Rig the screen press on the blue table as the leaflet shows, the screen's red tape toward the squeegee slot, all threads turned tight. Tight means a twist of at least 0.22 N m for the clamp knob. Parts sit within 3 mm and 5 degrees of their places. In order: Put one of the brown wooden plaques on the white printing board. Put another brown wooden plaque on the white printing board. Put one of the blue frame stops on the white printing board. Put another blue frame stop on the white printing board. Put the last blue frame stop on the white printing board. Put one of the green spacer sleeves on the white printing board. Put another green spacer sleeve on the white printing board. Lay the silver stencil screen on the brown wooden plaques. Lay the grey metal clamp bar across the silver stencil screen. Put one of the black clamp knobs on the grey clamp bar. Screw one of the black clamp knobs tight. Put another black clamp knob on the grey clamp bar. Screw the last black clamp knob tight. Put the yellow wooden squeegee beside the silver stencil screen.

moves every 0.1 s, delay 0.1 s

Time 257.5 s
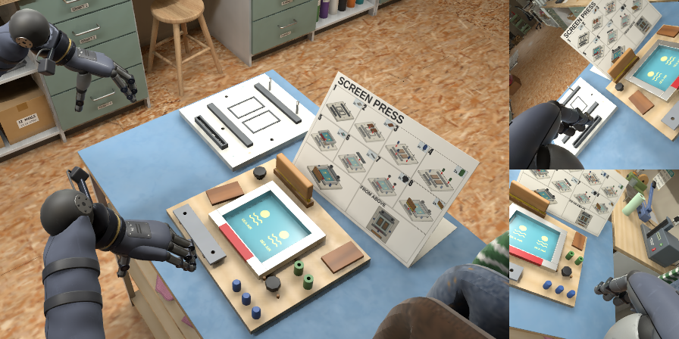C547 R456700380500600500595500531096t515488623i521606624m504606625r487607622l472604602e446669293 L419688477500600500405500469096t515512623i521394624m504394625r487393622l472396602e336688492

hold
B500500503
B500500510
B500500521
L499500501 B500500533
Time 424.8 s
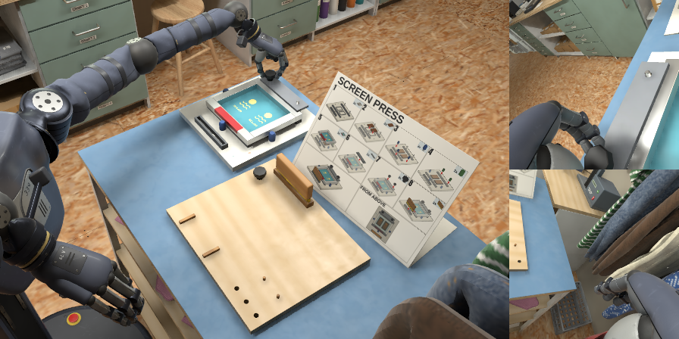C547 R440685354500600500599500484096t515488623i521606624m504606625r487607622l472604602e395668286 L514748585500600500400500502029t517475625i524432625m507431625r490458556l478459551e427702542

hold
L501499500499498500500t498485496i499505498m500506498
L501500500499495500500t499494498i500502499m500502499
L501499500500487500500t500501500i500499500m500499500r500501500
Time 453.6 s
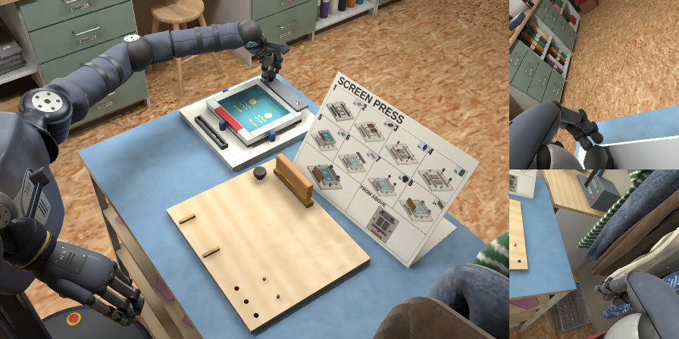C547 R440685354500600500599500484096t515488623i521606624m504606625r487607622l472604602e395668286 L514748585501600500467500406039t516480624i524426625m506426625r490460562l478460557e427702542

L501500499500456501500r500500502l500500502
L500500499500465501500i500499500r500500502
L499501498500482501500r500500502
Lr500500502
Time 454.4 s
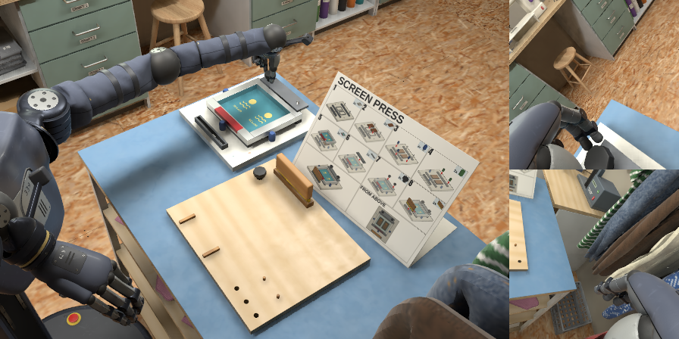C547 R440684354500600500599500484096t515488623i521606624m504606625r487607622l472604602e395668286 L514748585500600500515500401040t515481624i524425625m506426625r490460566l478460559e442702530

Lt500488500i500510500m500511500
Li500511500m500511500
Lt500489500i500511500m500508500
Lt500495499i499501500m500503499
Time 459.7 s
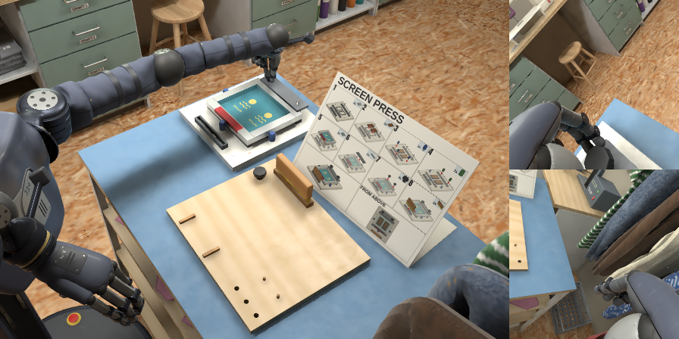C547 R440685354500600500599500484096t515488623i521606624m504606625r487607622l472604602e395668286 L514748585500600500521500402029t515475625i524432626m507431626r490460566l479461559e445701527

L499499500500521500500t504466487i498518495m499517494r500500497l501500497
L499499500500531500500t503467487r500500497e461500533
L500499501499538500500r500500497l501499498
L501499500499544500500t498467487r500500497l500500498
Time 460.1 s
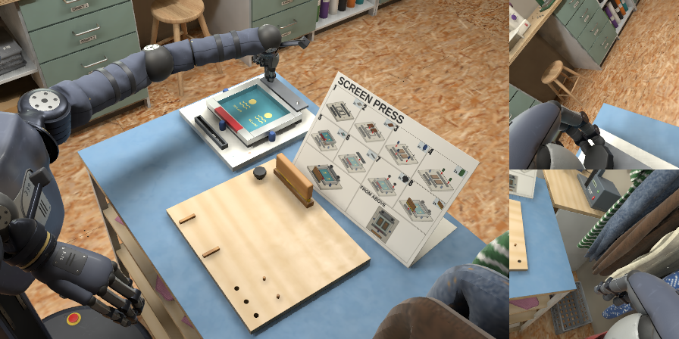C547 R440685354500600500599500484096t515488623i521606624m504606625r487607622l472604602e395668286 L514749585499600500488500401026t520474624i524432625m505433625r490460561l479461555e431702539

L501499499500547499500
L501499499500548499500t494467486m501513494r500499497l500500498
L501499499499546499500
L502499499499543499500t489468487i498519494l500499498
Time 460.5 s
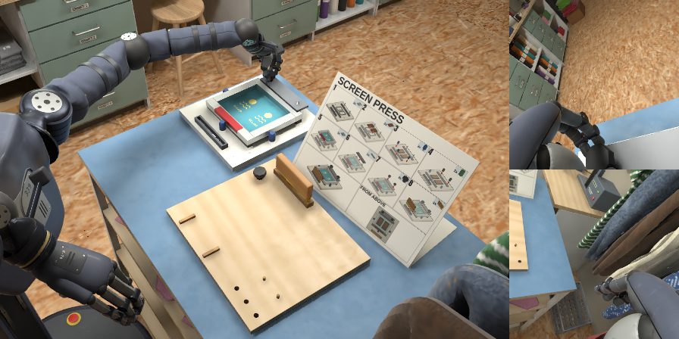C547 R440684354500600500599500484096t515488623i521606624m504606625r487607622l472604602e395668286 L514749586499600500428500431025t525473624i524431626m504435625r491460558l479460553e418700546

L502499498500535499500
L502498497501520499500t485468487m502510496r499499499l500499499
Lt483468486m502511495l500499499
hold
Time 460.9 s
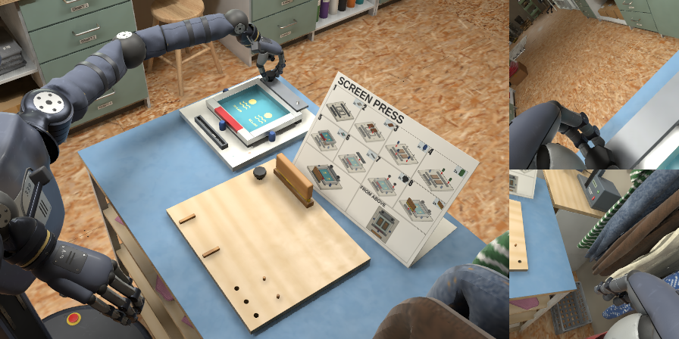C547 R440684354500600500599500484096t515488623i521606624m504606625r487607622l472604602e395668286 L514749585500600500407500463023t527473624i524433625m504435624r490459557l479459552e418701546

Lt481468486i498516494r500499499
Lt491479493i499510497m501507497
Lt498497500i500502500m500501500r500500501
L500498498500502501500t500501500i500499500m500499500r500501501
Lt500502500i500497500m500498500
Lt500503500i500496500m500497500
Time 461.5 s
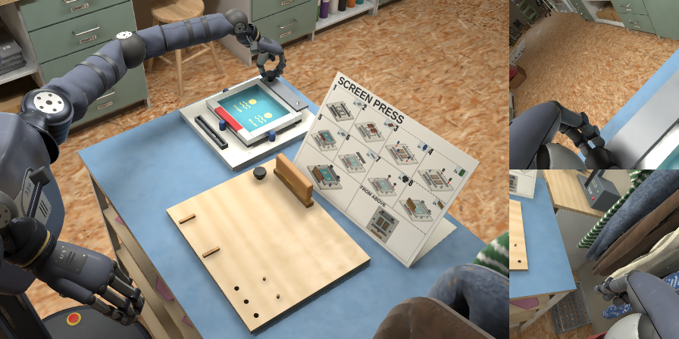C547 R440684354500600500599500484096t515488623i521606624m504606625r487607622l472604602e395668286 L515748585500600500407500464027t527475624i524433625m504433625r490459557l478459551e418701546

L499499500t498507500i500493500m500494500r500500501l500501501
Lt494514500i500487500m501484500r500501504l500501503
Lt491512500i500490500m502487500l500501503
L499497500t492507500m502492500l501501506
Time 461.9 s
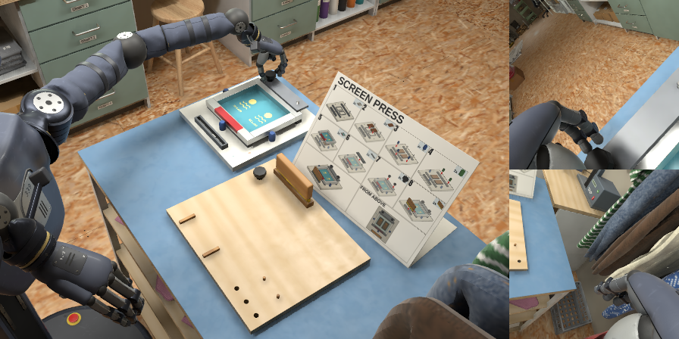C547 R440685354500600500599500484096t515488623i521606624m504606625r487607622l472604602e395668286 L515748585500600500406500465041t525481624i524425625m504426625r490459558l478459552e418701546

L499488498500501500500t494502500i500498500r500499504l500500504
L499483489500506500500l500500503
L498486471500515500500t498500500r500499503l500500502
L496492456500523500500r500500502
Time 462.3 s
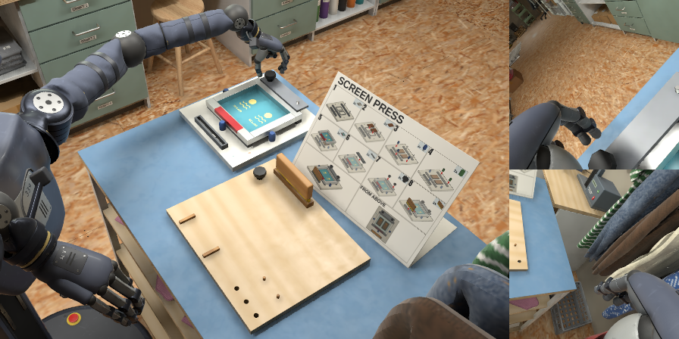C547 R440685354500600500599500484096t515488623i521606624m504606625r487607622l472604602e395668286 L514744583500600500405500468055t516488624i524418625m506418625r490459563l478460557e417700546

L495495448500528500500
L495497446499531500500r500501501
L496499448499532500500r500501501l501501501
L497500450499532500500
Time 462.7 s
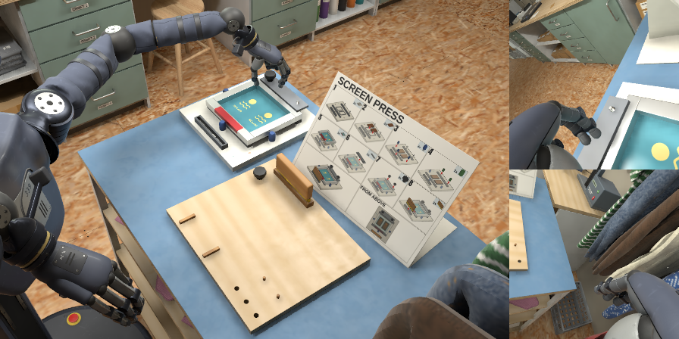C547 R440685354500600500599500484096t515488623i521606624m504606625r487607622l472604602e395668286 L512741562500600501400500507055t515488624i524418625m506418625r490459565l478460559e411698549

L497501452499532501500
L497502453499533501500e511503496
L497502454500533500500
L497502455500532500500
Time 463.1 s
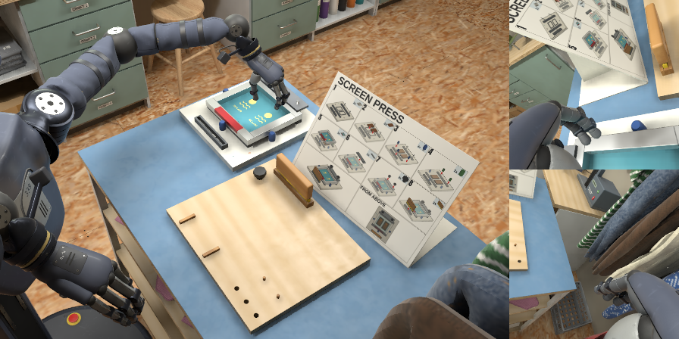C547 R440684354500600500599500484096t515488623i521606624m504606625r487607622l472604602e395668286 L510742539500600500419500558055t515488624i524418625m506418625r490460566l479461560e415699548

L496504455499532500500
L496505455499532500500
L497506454500532501500
L497507453500531501500
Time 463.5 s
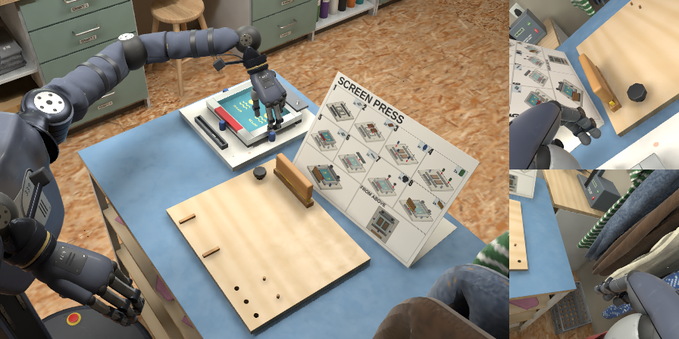C547 R440685354500600500599500484096t515488623i521606624m504606625r487607622l472604602e395668286 L508743522501600500450500587055t515488624i524418625m506418625r490460566l479461560e421702545

L497509451500531501500e528508483
L496512453500531500500
L497514458499530500500
L497515467499526501500
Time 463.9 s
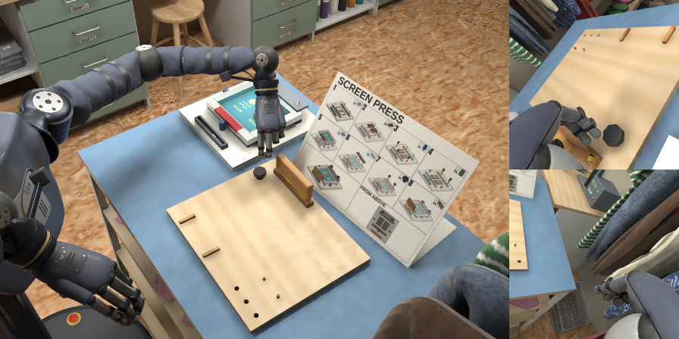C547 R440685354500600500599500484096t515488623i521606624m504606625r487607622l472604602e395668286 L506748499501600500501500600055t515488624i524418625m506418625r490460566l479461560e435708535

L498514479500520501500
L499511489500512500500
L500505495500505500500
L500501499500501500500
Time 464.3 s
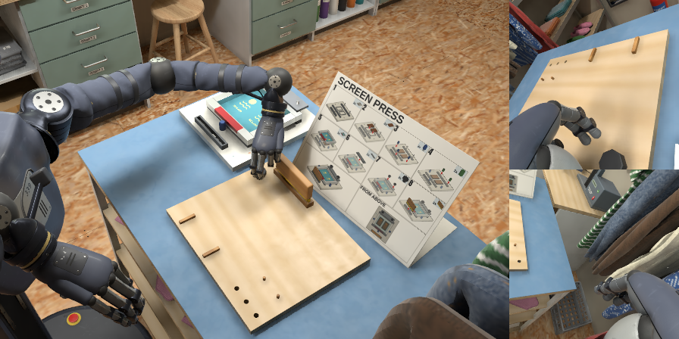C547 R441685354500600500599500484096t515488623i521606624m504606625r487607622l472604602e395668286 L506753490500600500527500596055t515488624i524418625m506418625r490460566l479461560e440710530

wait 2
L500500500500500500500
Lt500497500i500503500m500502500
L499503501500495500500t500489500i500511500m500510500
L498506502500488500500t500488500i500512500m500511500
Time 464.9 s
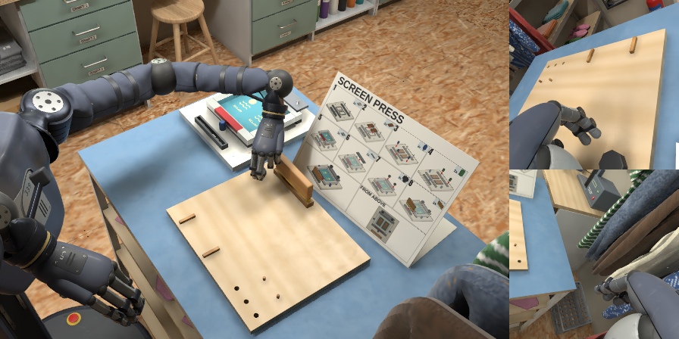C547 R440685354500600500599500484096t515488623i521606624m504606625r487607622l472604602e395668286 L506753490500600500526500596053t516487624i524420625m506419625r490460566l479461560e439710531

L498508503500485500500t500489500i500511500m500511500
L498510502500485500500t500499500i500501500m500501500
L499510501500489500500i500502500m500501500
L499509500t499502500
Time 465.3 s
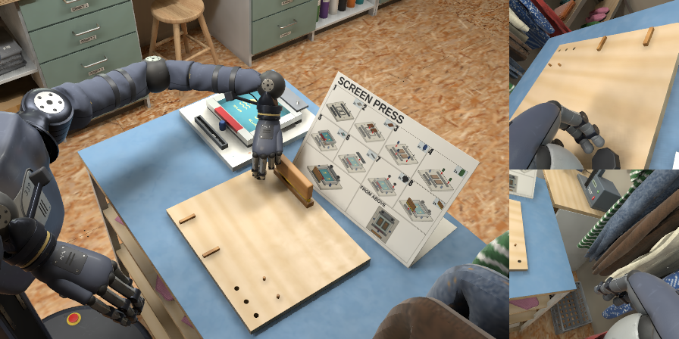C547 R440684354500600500599500484096t515488623i521606624m504606625r487607622l472604602e395668286 L505757491500600500505500600032t515477624i524430625m506429625r490460566l479461560e434711535

L500506500t500494499i500505499m500504499r500500499l500500499
Lt500490498i499505499m500505499r500500497l500500498
L500500500t501489498i499505499m500505499l500500497
L500499500t501489498i499506499r500500497
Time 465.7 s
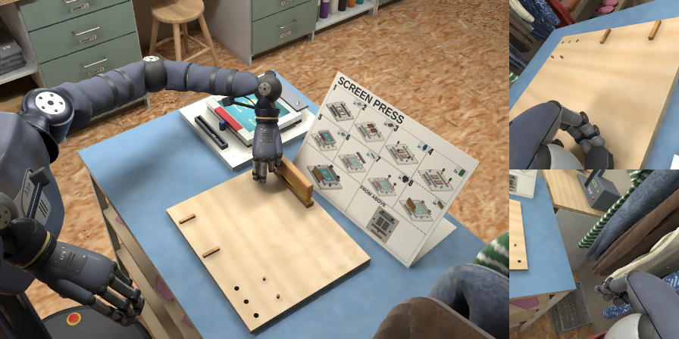C547 R440685354500600500599500484096t515488623i521606624m504606625r487607622l472604602e395668286 L505759491500600500504500600030t515477624i524432625m506431625r490460564l479461558e434712535

L500492500i499507499m500505499r500500497l501499497
L500482500t501489498r500500497
L502470505500494500500r500500497l501499498e497488505
L504462511500487500500m500505498r500500497l500500498e492483509
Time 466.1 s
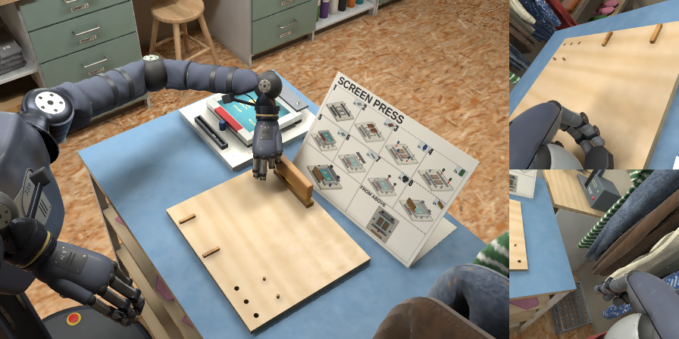C547 R441685354500600500599500484096t515488623i521606624m504606625r487607622l472604602e395668286 L505754492500600500503500600029t515476624i524433626m506432625r490460561l479460555e434709536

L508461520500479500500
L511466528500473500500r500499498l500500498
L513474532500470500500
L514480533500470500500
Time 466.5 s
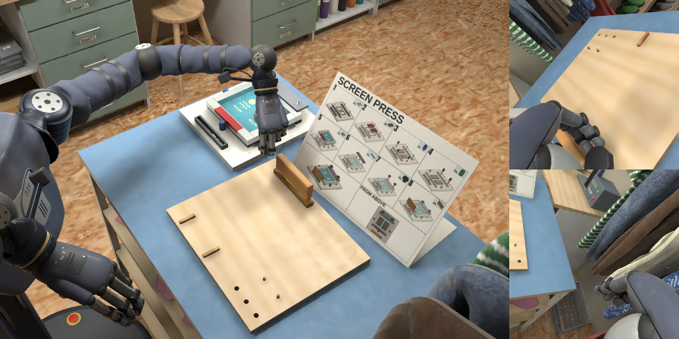C547 R440685354500600500599500484096t515488623i521606624m504606625r487607622l472604602e395668286 L508740499500600500474500597029t515476624i524433626m506432625r491460558l479460553e430704539

L514485532500470500500r499499499l500499499
L514488532500470499500
L514491532500470499500t501487497i499507498r499499499
L513494532500470500500t501485497i499508498m500506498r500499499l500499499
